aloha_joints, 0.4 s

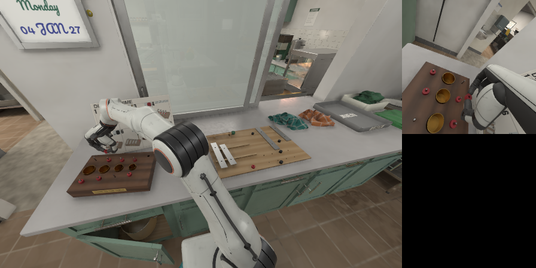R joints -37 33 69 10 54 -55, 606 517 1040, 0 1 -100, 41 91 1, 5, tips 24 46 154, 26 82 156, 9 62 93, -14 59 83, -30 58 75. Torso joints 486. Base. Camera 25 140 1563, 75 -17 -64, -21 -98 0
[-0.643, 0.578, 1.212, 0.182, 0.936, -0.965, 0.04, 0.024, 0.046, 0.154, 0.026, 0.082, 0.156, 0.009, 0.062, 0.093, -0.014, 0.059, 0.083, -0.030, 0.058, 0.075, 0.486, 0.000, 0.000, 0.000]

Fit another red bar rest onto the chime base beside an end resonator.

[-0.718, 0.797, 0.915, 0.111, 0.970, -0.861, 0.01, 0.025, 0.049, 0.153, 0.026, 0.079, 0.155, 0.009, 0.062, 0.093, -0.015, 0.059, 0.083, -0.030, 0.058, 0.075, 0.486, 0.000, 0.000, 0.000]
